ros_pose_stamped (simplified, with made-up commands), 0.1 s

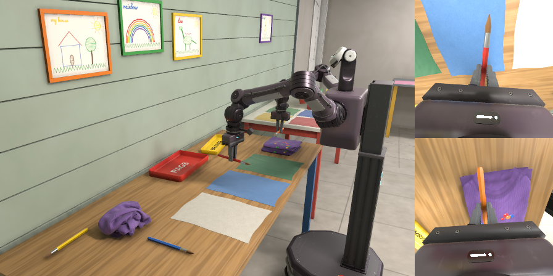R 438 -197 886, 0 1 -100, -100 -2 0, 12. L 429 475 924, 0 1 -100, 17 98 1, 12. Base. Camera -212 1773 1486, 49 -82 -31, -86 -51 0
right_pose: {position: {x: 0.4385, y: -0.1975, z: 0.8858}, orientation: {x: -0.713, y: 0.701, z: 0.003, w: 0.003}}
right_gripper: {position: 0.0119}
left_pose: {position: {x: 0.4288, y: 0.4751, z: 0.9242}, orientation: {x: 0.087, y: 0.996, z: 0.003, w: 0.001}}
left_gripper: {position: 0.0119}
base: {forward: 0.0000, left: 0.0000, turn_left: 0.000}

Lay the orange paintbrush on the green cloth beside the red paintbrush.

right_pose: {position: {x: 0.4388, y: -0.1962, z: 0.8859}, orientation: {x: -0.713, y: 0.701, z: 0.002, w: 0.002}}
right_gripper: {position: 0.0088}
left_pose: {position: {x: 0.4292, y: 0.4765, z: 0.9233}, orientation: {x: 0.087, y: 0.996, z: 0.001, w: 0.001}}
left_gripper: {position: 0.0086}
base: {forward: -0.0001, left: -0.0176, turn_left: 0.000}
